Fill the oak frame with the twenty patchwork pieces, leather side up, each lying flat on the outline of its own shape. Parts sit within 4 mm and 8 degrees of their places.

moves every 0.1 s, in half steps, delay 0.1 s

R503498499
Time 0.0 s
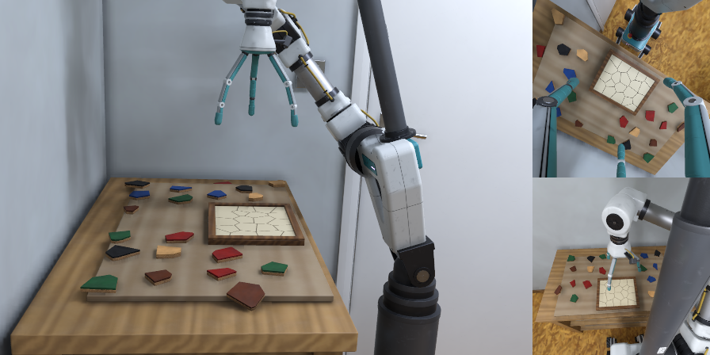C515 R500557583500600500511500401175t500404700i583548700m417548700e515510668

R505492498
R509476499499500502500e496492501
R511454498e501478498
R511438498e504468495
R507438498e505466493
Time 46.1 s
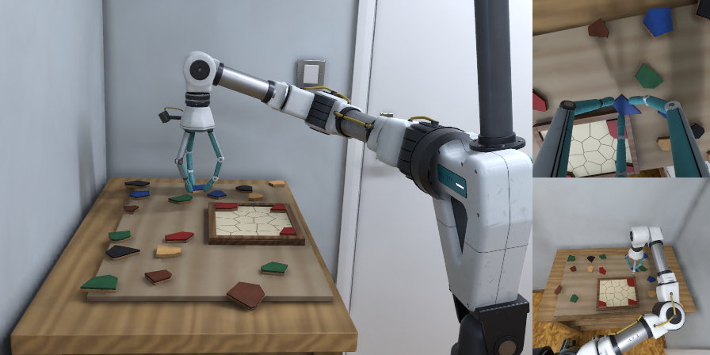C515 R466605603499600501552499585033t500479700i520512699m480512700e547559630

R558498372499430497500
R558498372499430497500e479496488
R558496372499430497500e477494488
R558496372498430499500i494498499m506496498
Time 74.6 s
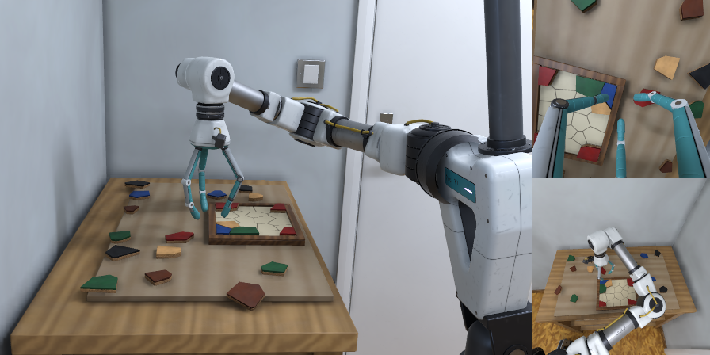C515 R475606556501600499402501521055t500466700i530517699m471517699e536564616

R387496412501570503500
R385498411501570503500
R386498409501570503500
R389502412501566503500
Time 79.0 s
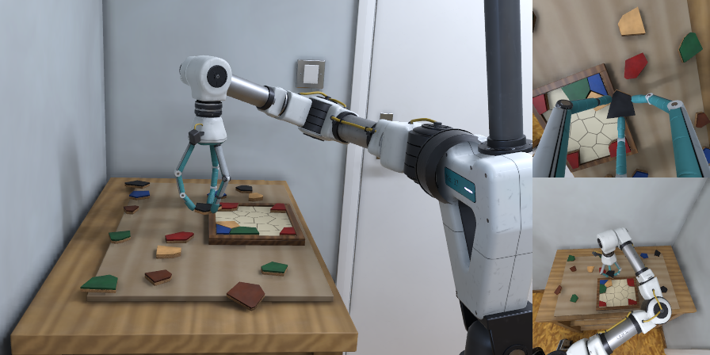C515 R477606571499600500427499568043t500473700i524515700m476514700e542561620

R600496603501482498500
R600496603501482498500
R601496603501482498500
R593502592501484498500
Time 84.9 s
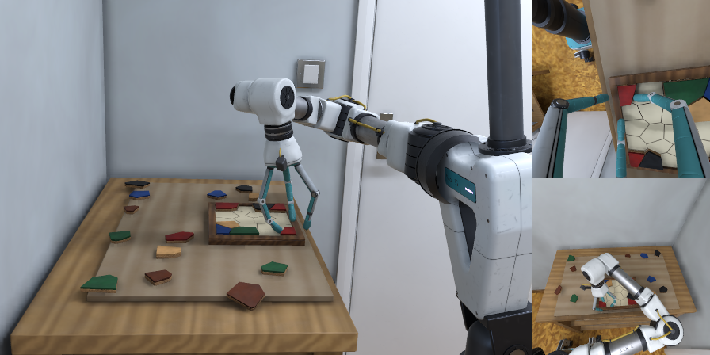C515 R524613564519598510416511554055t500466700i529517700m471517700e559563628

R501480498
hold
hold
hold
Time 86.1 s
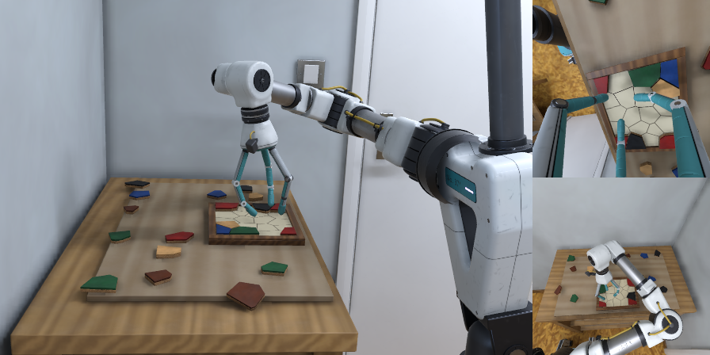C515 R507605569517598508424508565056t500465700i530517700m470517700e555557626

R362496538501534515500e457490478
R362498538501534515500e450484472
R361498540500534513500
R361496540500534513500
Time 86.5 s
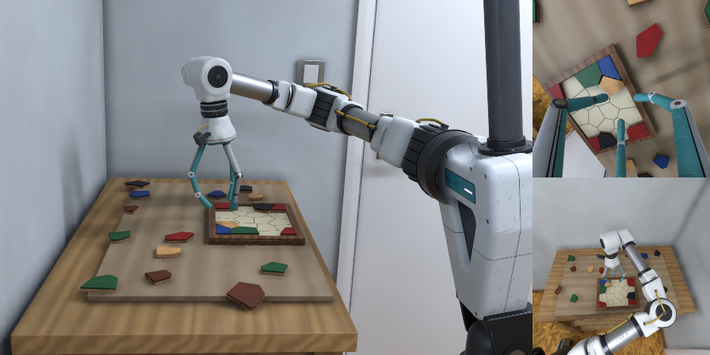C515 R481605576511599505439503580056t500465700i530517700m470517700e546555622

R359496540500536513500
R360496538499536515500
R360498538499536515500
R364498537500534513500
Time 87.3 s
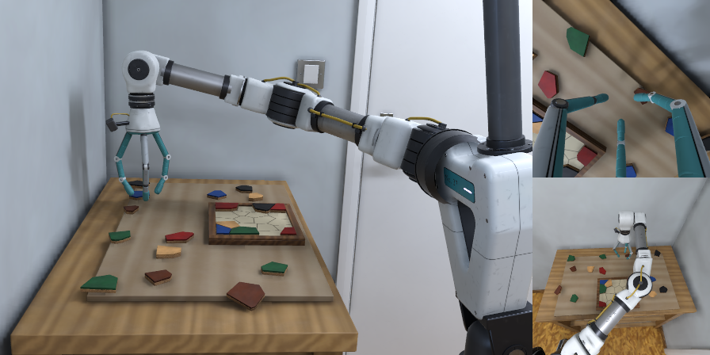C515 R435605589502600500475501597056t500465700i530517700m470517700e522551602

hold
hold
hold
hold
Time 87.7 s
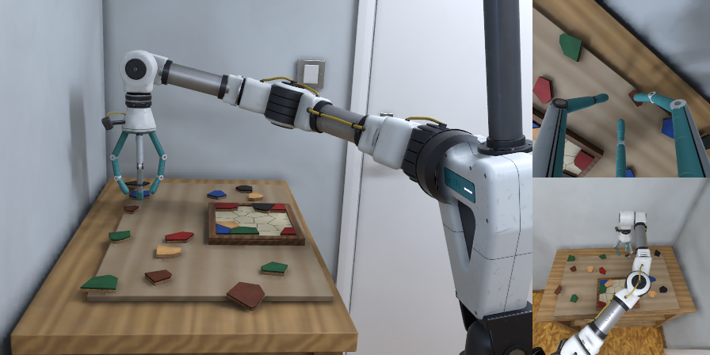C515 R433606589500600500476500597056t500465700i530517700m470517700e521551601

hold
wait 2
B500498500
B500490500
B500479500
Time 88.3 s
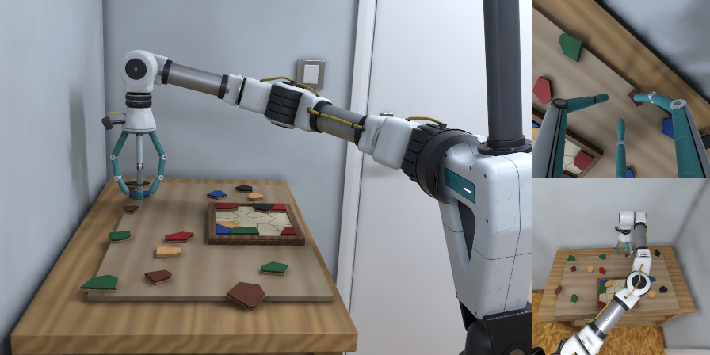C515 R433605589500600500476500597056t500465700i530517700m470517700e521551601

B499466500
R503502510 B499456500
B499448500
B499443500
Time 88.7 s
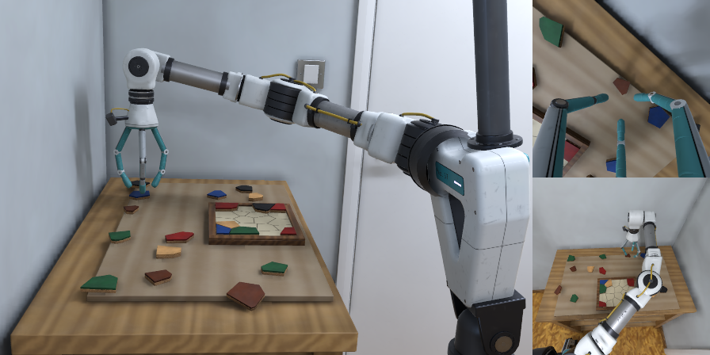C515 R432605605500600500476500597056t500465700i530517700m470517700e520551614

B499441501
B499441501
B499444500
B499449500
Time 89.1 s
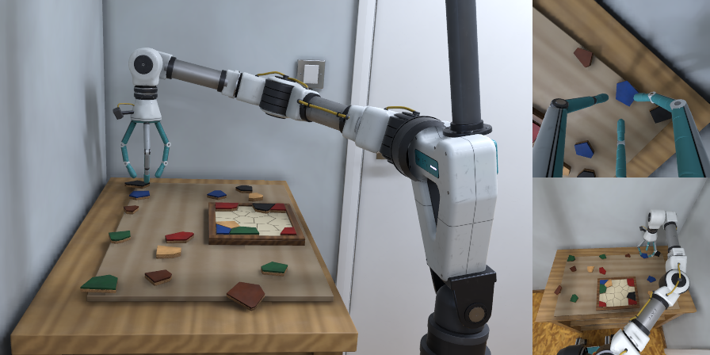C515 R429606632500600499476500597056t500465700i530517700m470517700e517551640

B499455500
B499464500
B500475500
B500487499
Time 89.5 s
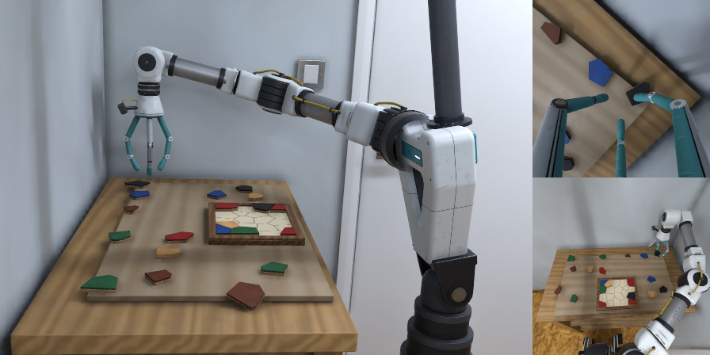C515 R427606650500600499476501597056t500465700i530517700m470517700e515551659

hold
hold
hold
hold
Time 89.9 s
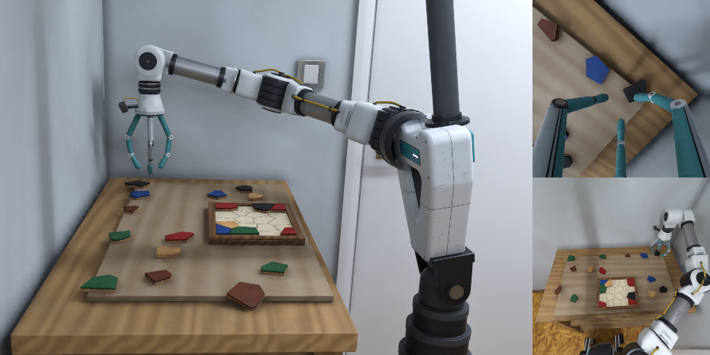C515 R427605650500600500476500597056t500465700i530517700m470517700e515550662

hold
hold
hold
hold
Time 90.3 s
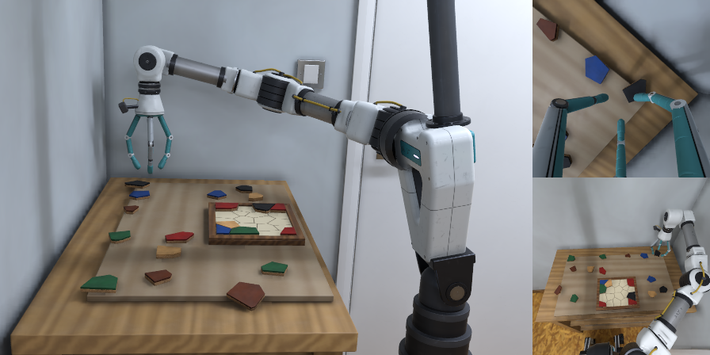C515 R427605651500600500476500597056t500465700i530517700m470517700e515551663

hold
hold
R464516511500508500500
R431534522500518500500
R434544519
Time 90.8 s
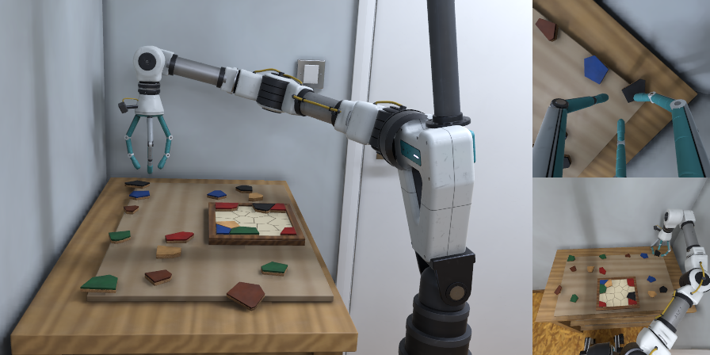C515 R426606652500600500477500597056t500465700i530517700m470517700e514551662

R468540508502510501500
R497520503
hold
hold
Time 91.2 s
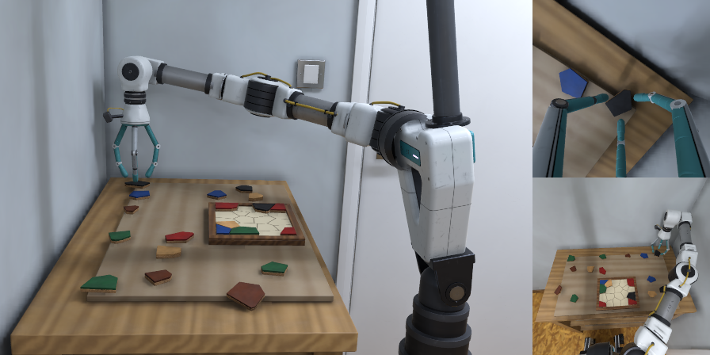C515 R417613655500600500485500599056t500465700i530517700m470517700e507553653

hold
hold
R507500498
R509506499
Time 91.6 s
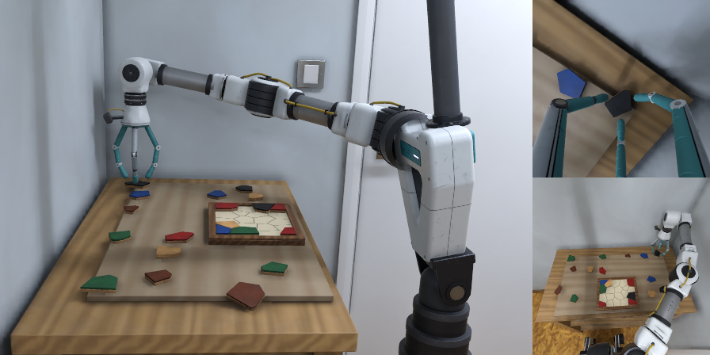C515 R417614655500600500485500599056t500465700i530517700m470517700e507553653

R509512499
R506516500
R503514499
R503510497
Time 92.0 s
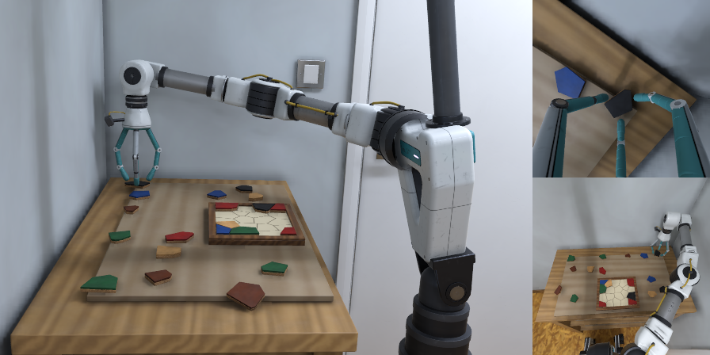C515 R418616655500600500485500599056t500465700i530517700m470517700e508554654

R503504497
hold
hold
hold
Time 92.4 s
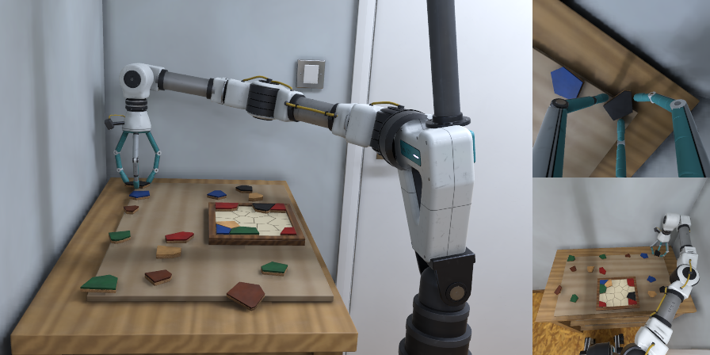C515 R418618655500600500485500599056t500465700i530517700m470517700e508555655

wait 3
R504498499
hold
hold
Rt500506500i495497500m505498500
hold
Rt500506500i495497500m505497500
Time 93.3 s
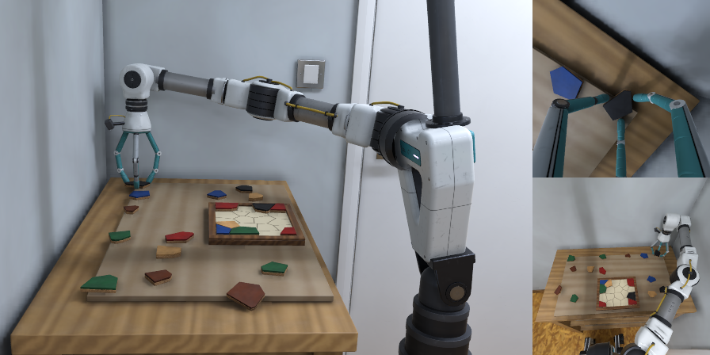C515 R418618655500600500485500599050t500469700i527516700m472516700e508555655

Rt500506500i495497500m505497500
Rt500503499i496498499m503498499
Rt500504498i494496498m506496498
R505484498
R505464498
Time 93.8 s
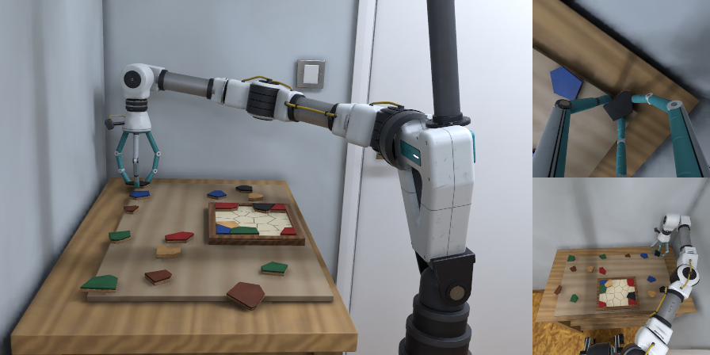C515 R418618655500600500485500599045t500472699i524514700m475515700e508555655

R513446488500506500500i495497499
R530438468500520500500
R558444444500540500500
R584458419500562500500
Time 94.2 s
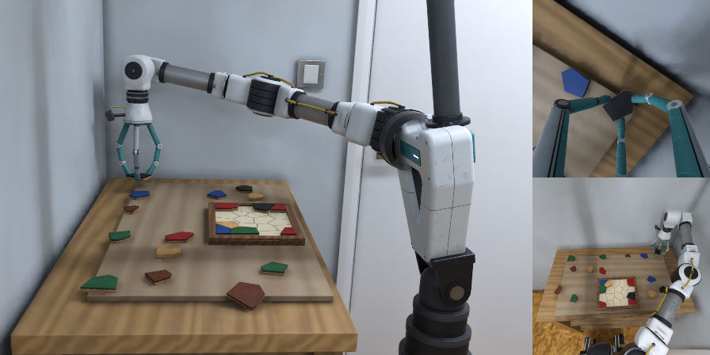C515 R419611653500600500489500599045t500471699i524514700m475515700e509552656

R600476404500576500500
R607490394499582497500
R610496392499584497500
R611498390499584497500
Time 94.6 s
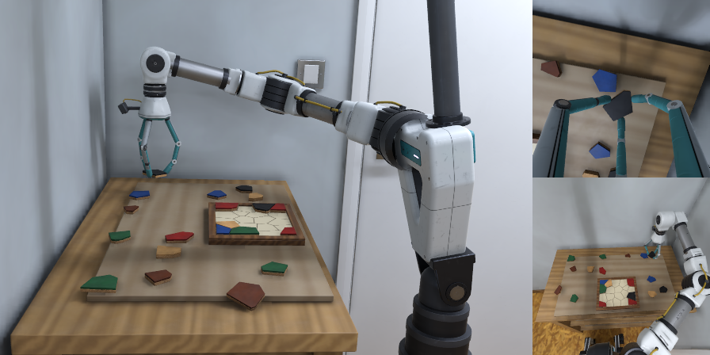C515 R435605638499600501531500595045t500471699i524514700m475515700e518552666

R611498390498584499500e526504524
R609498390498584499500
R608498392499584497500
R608498392497584497500
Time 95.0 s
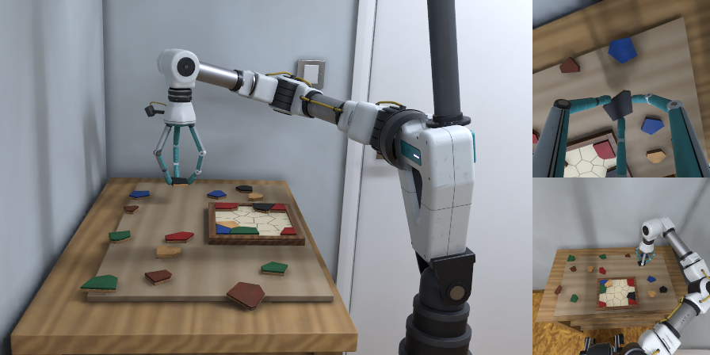C515 R454605619499600501574500567045t500471699i524514700m475515700e523553671

R608500392499584497500
R608498392498584499500e489494490
R608498392499584497500e481486481
R607496394499586497500
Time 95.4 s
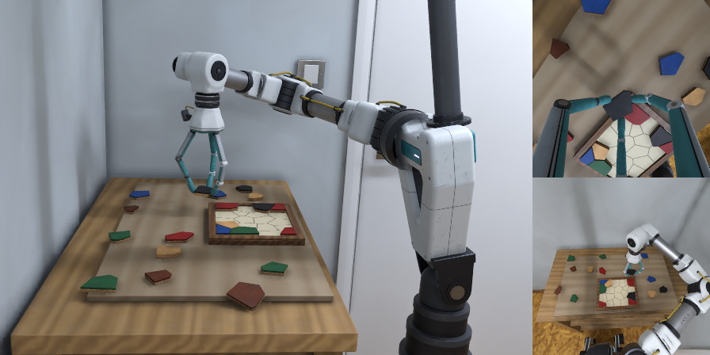C515 R473605599499600501598501522045t500471699i524514700m475515700e522552670

R607496394499586497500
R608498392498584499500
R608498392498584499500e457472442
R608498392498584499500e454466433
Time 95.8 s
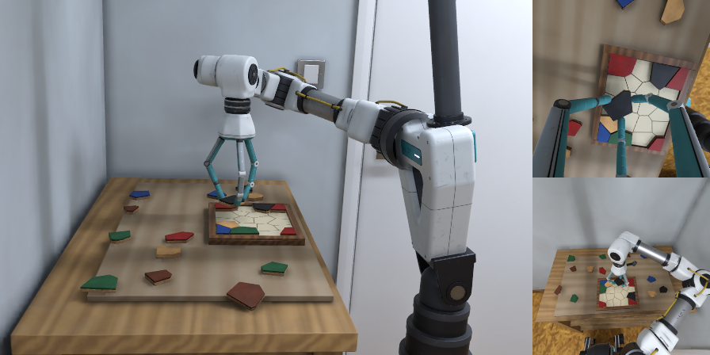C515 R492605580499600500596501471045t500471699i524514700m475515700e516548663

R600504404499578497500e457468434
R580514422499564497500e466476441
R554524449499544497500
R528528474
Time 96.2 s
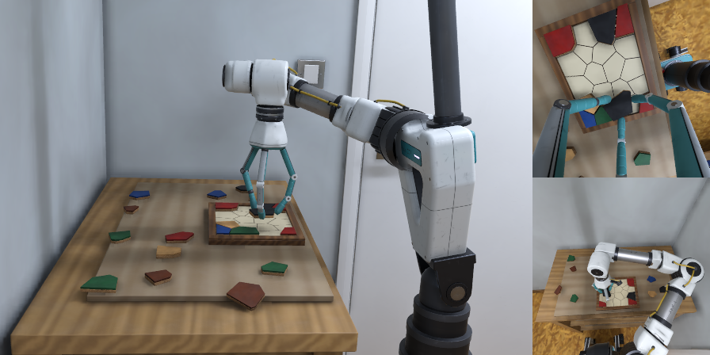C515 R510606563500600500572501430045t500471699i524514700m475515700e508542650

R512524491
Rt500504500m504495499
hold
hold
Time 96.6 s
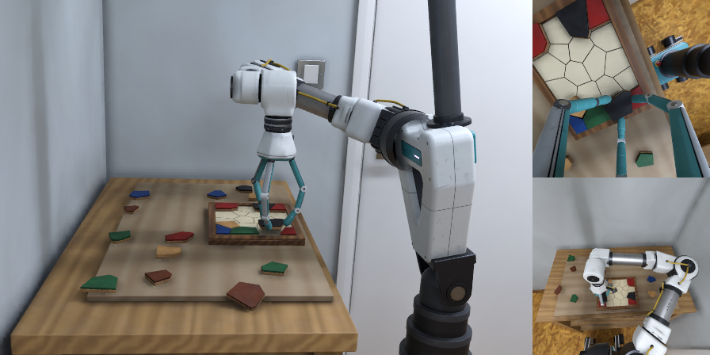C515 R513611560500600500564500424045t500471699i524514700m475514700e506542648

hold
Rm506497498
hold
R501498498
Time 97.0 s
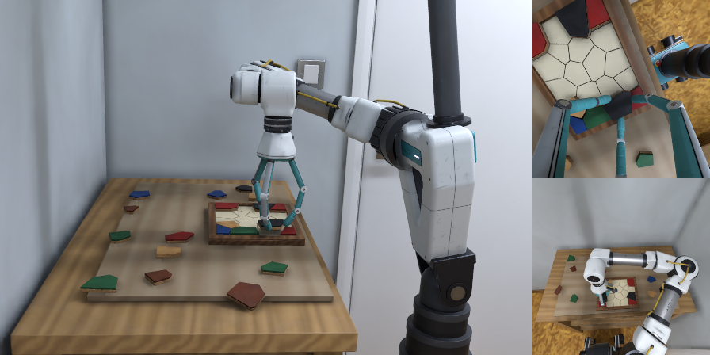C515 R513611560500600500565500424045t500471700i524514700m475514699e506542648

R499500497
hold
hold
hold
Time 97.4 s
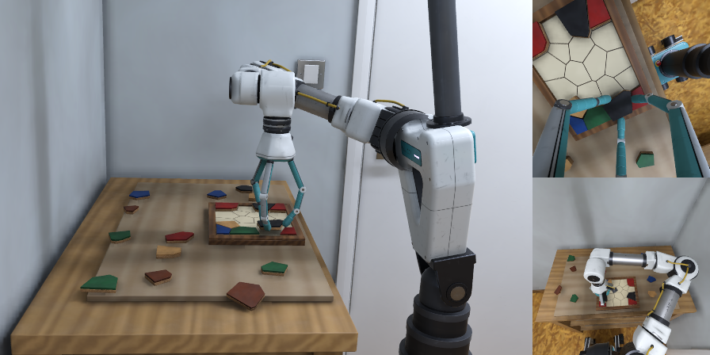C515 R513611560500600500565500424044t500471700i524514700m475514699e506543648

R504498495502502501500
R503500492502504501500
R503502492
R502504494
R503504499
